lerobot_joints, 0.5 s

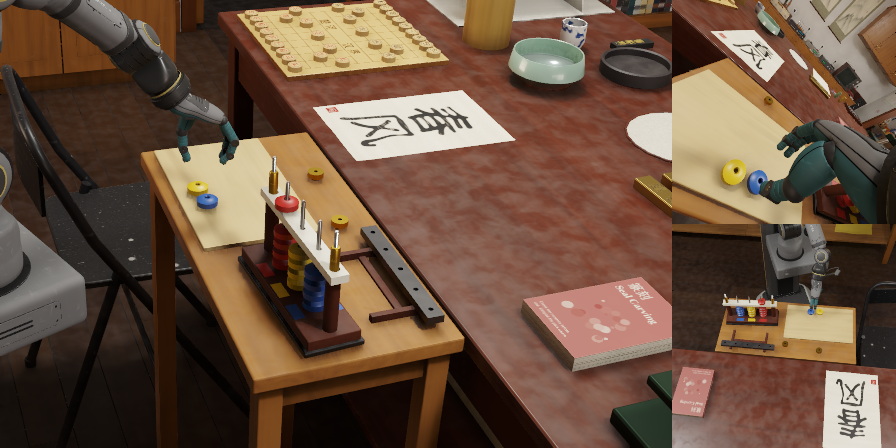R joints -7 6 5 126 -53 33 87, 462 15 92, -1 0 -100, 83 -56 0, 44, tips 13 11 104, 20 67 105, 5 68 105. Torso joints 461. Base. Camera -472 -1236 944, 60 60 -53, 74 -67 6
{"j1.pos": -6.7, "j2.pos": 5.5, "j3.pos": 4.9, "j4.pos": 125.8, "j5.pos": -53.3, "j6.pos": 32.9, "j7.pos": 87.2, "grip.pos": 54, "thumb_x.pos": 12.8, "thumb_y.pos": 11.2, "thumb_z.pos": 104.4, "index_x.pos": 20.3, "index_y.pos": 67.3, "index_z.pos": 105.4, "middle_x.pos": 4.9, "middle_y.pos": 67.6, "middle_z.pos": 105.4, "t1.pos": 461.5, "forward.pos": 0.0, "left.pos": 0.0, "turn_left.pos": 0.0}

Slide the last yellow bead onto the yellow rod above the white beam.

{"j1.pos": -11.2, "j2.pos": 13.7, "j3.pos": 5.2, "j4.pos": 125.1, "j5.pos": -63.8, "j6.pos": 32.2, "j7.pos": 103.4, "grip.pos": 54, "thumb_x.pos": 12.9, "thumb_y.pos": 11.0, "thumb_z.pos": 104.4, "index_x.pos": 19.5, "index_y.pos": 67.1, "index_z.pos": 105.4, "middle_x.pos": 4.9, "middle_y.pos": 67.7, "middle_z.pos": 105.4, "t1.pos": 461.5, "forward.pos": 0.0, "left.pos": 0.2, "turn_left.pos": 0.0}
